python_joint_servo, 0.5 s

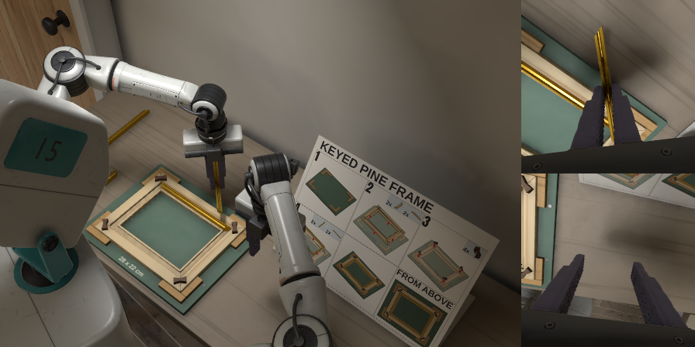R joints 108 24 -87 91 -73 100 -129, 450 -80 1019, 0 0 -100, 32 -95 0, 64. L joints 115 38 -116 92 -71 81 110, 500 213 935, 1 1 -100, 89 -46 0, 11. Torso joints 309. Base. Camera 52 -653 2071, 36 55 -75, 83 -56 -1
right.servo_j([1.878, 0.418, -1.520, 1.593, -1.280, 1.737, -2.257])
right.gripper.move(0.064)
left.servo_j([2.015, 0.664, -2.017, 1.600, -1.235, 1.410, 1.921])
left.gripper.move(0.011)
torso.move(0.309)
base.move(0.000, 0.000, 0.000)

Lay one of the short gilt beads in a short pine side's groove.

right.servo_j([1.878, 0.418, -1.520, 1.594, -1.280, 1.737, -2.256])
left.servo_j([2.012, 0.574, -1.903, 1.928, -1.250, 1.374, 1.714])
left.gripper.move(0.000)
